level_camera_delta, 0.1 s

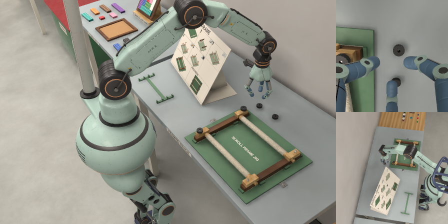R 312 953 1156, -1 100 -1, 100 1 10, 41, tips 0 -29 147, 24 14 147, -24 14 147. Base. Camera 1047, -6 66 75, 100 10 0

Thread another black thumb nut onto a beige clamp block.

R510529508501470499501t500500500i500500500m500500500 B500500500
